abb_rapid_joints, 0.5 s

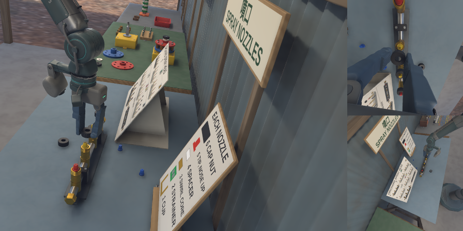R joints 30 59 82 0 39 -90, 583 -313 960, -1 0 -100, -87 49 1, 32. Torso joints 373. Base. Camera 580 -1077 1460, 29 83 -48, 96 -24 16
MoveAbsJ [29.5,58.5,82.4,-0.2,39.4,-89.8], vmax, fine, tool0;
g_MoveTo 32.3;
Set_torso [373.0];
Set_base [0.0,0.0,0.0];

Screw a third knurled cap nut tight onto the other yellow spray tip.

MoveAbsJ [30.7,59.4,81.4,-0.1,39.6,-91.1], vmax, fine, tool0;
g_MoveTo 19.5;
Set_base [0.1,0.0,0.0];
